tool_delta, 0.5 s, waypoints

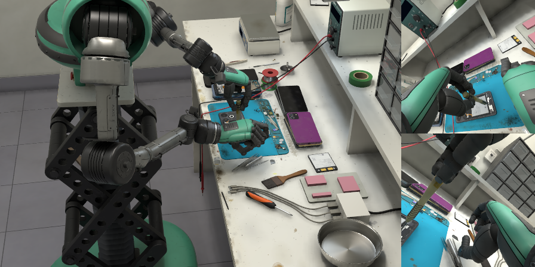R 150 1073 1443, 61 79 8, 78 -62 11, 16, tips 17 25 106, 17 68 107, 6 44 74, -10 41 66, -21 39 60. L 93 1000 1537, 4 100 4, -92 5 -39, 5, tips 15 -38 124, 24 -57 125, 6 -58 125, -10 -43 56, -22 -42 51. Base. Camera 1888, -1 58 81, 100 1 0

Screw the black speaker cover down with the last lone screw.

Rt500499501i500500500m500500500r500500500l500500500 L500500497500500500495t501489496i499506498m500504498r500500500l500500500 B500500500
